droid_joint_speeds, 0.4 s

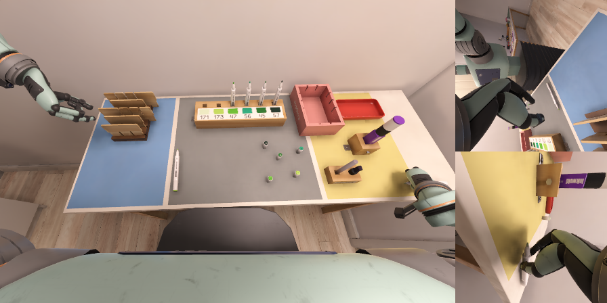R joints 13 106 -73 121 1 -69 109, 268 -597 21, -1 -71 -70, 100 -1 0, 3, tips 13 28 104, 14 50 105, 5 37 61. L joints 108 91 -122 92 -54 101 -18, 400 350 205, 25 -49 -83, 89 46 -1, 15, tips 13 -20 104, 12 -59 105, 6 -36 62. Torso joints 248. Base. Head 0 57. Camera 121 -1 553, 44 0 -90, 0 -100 0

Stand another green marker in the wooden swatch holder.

[0.13, 0.27, 0.15, 0.36, 0.41, 0.08, -0.22, 1.00, -0.002, -0.012, 0.006, -0.004, 0.014, 0.007, 0.000, 0.000, -0.004, 0.00, 0.00, 0.00, 0.00, 0.00, 0.00, 0.00, 0.82, 0.000, 0.000, 0.000, 0.000, 0.000, 0.000, 0.000, 0.000, 0.000, 0.000, 0.000, 0.000, 0.000, 0.00, 0.00]
